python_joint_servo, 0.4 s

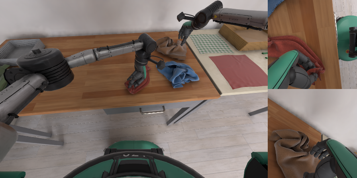R joints 107 39 -114 61 -99 40 -143, 730 -299 919, 8 -1 -100, 99 -8 9, 50, tips 15 15 125, 21 79 125, 4 79 125, -13 80 122, -28 82 110. L joints 82 9 -86 75 77 -103 10, 431 16 843, -45 66 -60, -35 50 80, 0, tips 16 -41 123, 21 -57 126, 5 -55 124, -13 -51 122, -28 -54 109. Torso joints 228. Base. Head 0 49. Camera 138 0 1265, 55 0 -84, 0 -100 0
right.servo_j([1.868, 0.673, -1.998, 1.065, -1.731, 0.704, -2.495])
right.gripper.move(0.050)
right.move_thumb(0.015, 0.015, 0.125)
right.move_index(0.021, 0.079, 0.125)
right.move_middle(0.004, 0.079, 0.125)
right.move_ring(-0.013, 0.080, 0.122)
right.move_little(-0.028, 0.082, 0.110)
left.servo_j([1.433, 0.149, -1.492, 1.301, 1.337, -1.803, 0.183])
left.gripper.move(0.000)
left.move_thumb(0.016, -0.041, 0.123)
left.move_index(0.021, -0.057, 0.126)
left.move_middle(0.005, -0.055, 0.124)
left.move_ring(-0.013, -0.051, 0.122)
left.move_little(-0.028, -0.054, 0.109)
torso.move(0.228)
base.move(0.000, 0.000, 0.000)
head.move(-0.001, 0.850)

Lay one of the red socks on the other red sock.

right.servo_j([1.867, 0.673, -1.998, 1.064, -1.730, 0.704, -2.495])
right.move_thumb(0.015, 0.014, 0.125)
right.move_index(0.021, 0.080, 0.125)
right.move_little(-0.028, 0.081, 0.110)
left.servo_j([1.481, 0.002, -1.604, 1.063, 1.422, -1.855, 0.115])
left.move_thumb(0.017, -0.053, 0.118)
left.move_index(0.020, -0.049, 0.122)
left.move_middle(0.004, -0.053, 0.123)
left.move_ring(-0.013, -0.052, 0.122)
head.move(-0.003, 0.848)
